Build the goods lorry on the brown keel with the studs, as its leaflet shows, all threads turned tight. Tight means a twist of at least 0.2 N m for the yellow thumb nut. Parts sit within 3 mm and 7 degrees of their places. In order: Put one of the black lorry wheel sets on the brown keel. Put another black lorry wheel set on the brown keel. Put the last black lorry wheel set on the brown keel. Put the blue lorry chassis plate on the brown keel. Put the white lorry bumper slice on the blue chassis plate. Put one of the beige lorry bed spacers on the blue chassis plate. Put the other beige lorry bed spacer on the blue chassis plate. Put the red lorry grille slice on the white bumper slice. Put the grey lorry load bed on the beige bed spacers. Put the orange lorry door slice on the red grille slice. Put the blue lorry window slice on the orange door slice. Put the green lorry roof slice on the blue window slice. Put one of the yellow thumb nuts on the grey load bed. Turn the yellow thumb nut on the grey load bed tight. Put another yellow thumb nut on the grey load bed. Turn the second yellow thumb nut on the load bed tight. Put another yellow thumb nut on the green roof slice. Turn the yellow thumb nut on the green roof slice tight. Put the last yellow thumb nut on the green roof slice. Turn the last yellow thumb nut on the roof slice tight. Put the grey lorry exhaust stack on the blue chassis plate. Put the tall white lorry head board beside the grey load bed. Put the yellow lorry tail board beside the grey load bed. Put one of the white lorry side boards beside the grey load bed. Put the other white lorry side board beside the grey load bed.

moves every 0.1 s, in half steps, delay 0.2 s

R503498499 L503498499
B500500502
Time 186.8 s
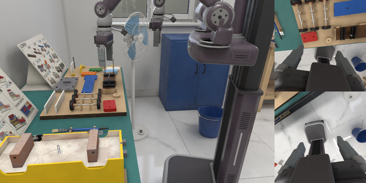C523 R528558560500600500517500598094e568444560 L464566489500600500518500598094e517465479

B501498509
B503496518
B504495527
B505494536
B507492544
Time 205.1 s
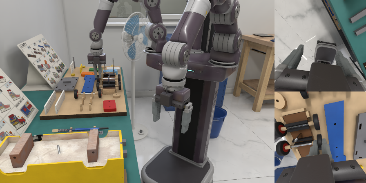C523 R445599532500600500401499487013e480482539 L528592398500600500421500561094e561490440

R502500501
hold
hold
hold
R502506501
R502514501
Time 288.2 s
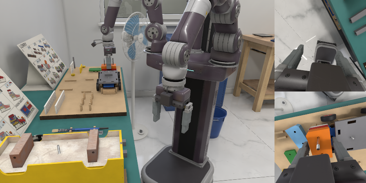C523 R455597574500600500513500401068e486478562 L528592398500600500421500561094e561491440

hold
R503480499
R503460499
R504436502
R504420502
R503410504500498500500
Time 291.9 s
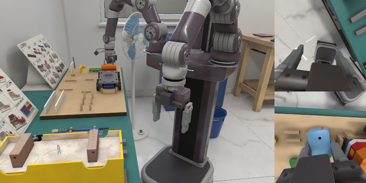C523 R454614595500600500535500406051e478493579 L528592398500600500421500561094e561491440

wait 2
R502482501
R502462501
R503438499
R504420500
R503410499
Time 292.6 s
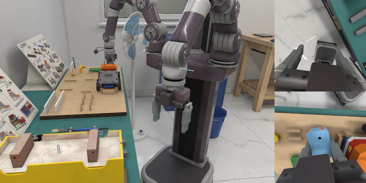C523 R454610595500600500535500406051e479490578 L528592398500600500421500561094e561491440

R503410499
R504412497500490500500
R502414496500478500500
R502432490499460497500
R502454486499444497500
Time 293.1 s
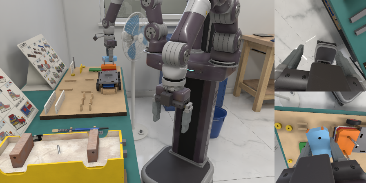C523 R454588594499600500538501407051e490476570 L528592398500600500421500561094e561491440

R503474484500436500500
R503484484500434500500
R503492484498434499500
R501494483498434499500
R501496483499436502500
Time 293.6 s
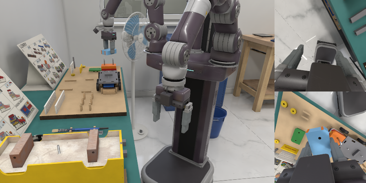C523 R455577591500600501578500437051e496470564 L528592398500600500421500561094e561491440

R503496484499436502500
R505496485500436500500
R505496485500434500500
R503496484500434500500
R503496484500436500500
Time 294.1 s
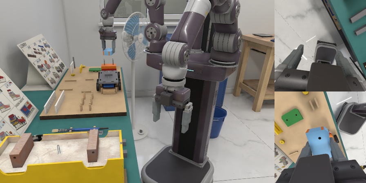C523 R455576586500600500600500494051e497469562 L528592398500600500421500561094e561491440

R503496484500436500500
R503494484500436500500
R503494484500436500500
R503496484498434499500
R503496484498434499500
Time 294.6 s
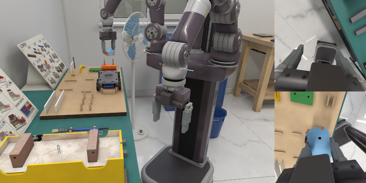C523 R455576582500600500585500553051e498468560 L528592398500600500421500561094e561491440

R503496484500436500500
R503496484500436500500
R503498484500434500500
R505500485500436500500
R505502485499438502500
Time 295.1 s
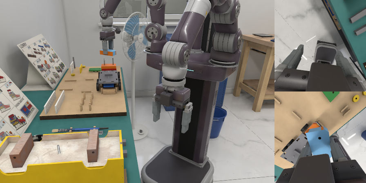C523 R455575577500600500539500592051e499468558 L528592398500600500421500561094e561491440

R503508488499450502500
R502512492500468500500
R502508496500484500500
hold
R504498502
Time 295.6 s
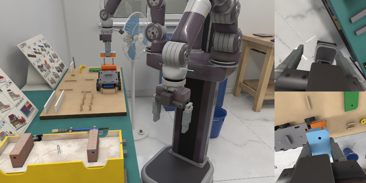C523 R455577573500600500490500600051e498468557 L528592398500600500421500561094e561491440

R504498502500500500500
hold
hold
R502504501
R502510501
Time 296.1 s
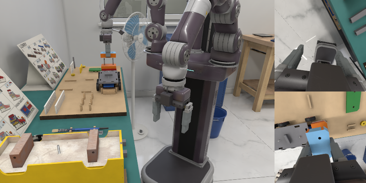C523 R455578573500600500488500599051e498468557 L528592398500600500421500561094e561491440

R502514501
R504516502500498500500
R503516504
R503512504
R503506499
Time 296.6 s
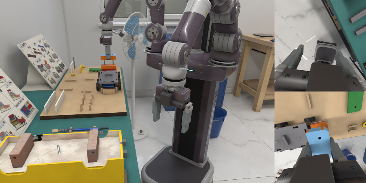C523 R455582573500600500487500599051e496470558 L528592398500600500421500561094e561491440

R502502496
R501500498
R499498502
R503498504
R505498503
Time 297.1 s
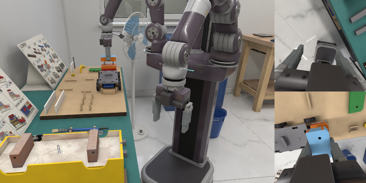C523 R455583573500600500487500599051e494471558 L528592398500600500421500561094e561491440

R506500501
R502502501
R500502500
hold
hold
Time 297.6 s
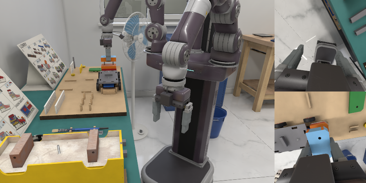C523 R455584573500600500487500599051e494471558 L528592398500600500421500561094e561491440

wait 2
R502506501
R502514501
R502524501
R502528501
R502522501
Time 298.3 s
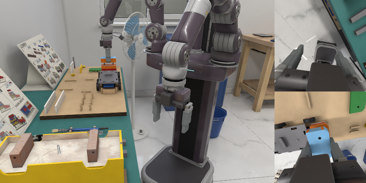C523 R455586573500600500487500599051e493472559 L528592398500600500421500561094e561491440

R502512501
R502504501
hold
hold
R502500501499500502511
